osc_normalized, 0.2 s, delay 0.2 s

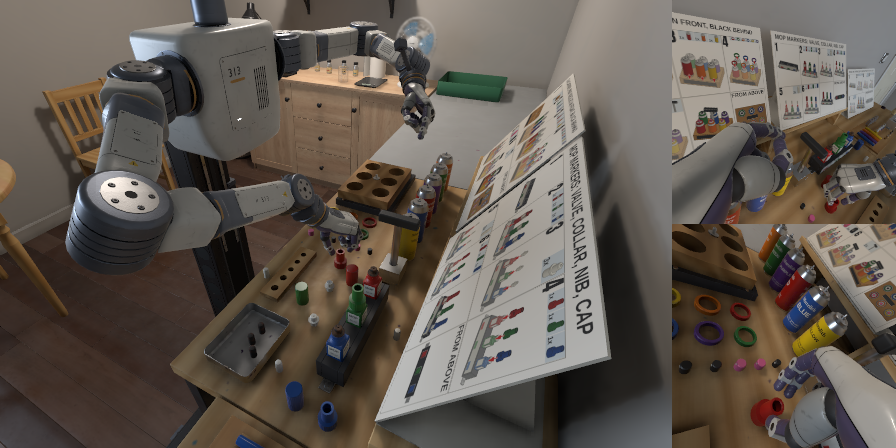R 401 -69 57, 3 4 -100, 64 77 5, 28, tips 16 25 125, 24 68 125, 6 68 125, -10 41 65, -22 39 59. L 456 154 284, -26 -72 -64, -94 34 0, 0, tips 33 -78 95, 28 -110 121, 5 -40 64, -9 -38 59, -22 -37 55. Base. Camera 684 -635 601, -37 71 -60, 89 46 -1

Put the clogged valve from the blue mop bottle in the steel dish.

[-0.001, 0.000, 0.030, 0.000, 0.000, 0.000, 0.42, 0.000, 0.000, 0.000, 0.000, 0.000, 0.000, 0.000, 0.000, 0.000, 0.000, 0.000, 0.000, 0.000, 0.000, 0.000, 0.000, 0.000, 0.000, 0.000, 0.000, 0.000, 1.00, 0.000, 0.000, 0.000, 0.000, 0.000, 0.000, 0.000, 0.000, 0.000, 0.000, 0.000, 0.000, 0.000, 0.000, 0.000, 0.000, 0.000, 0.000]
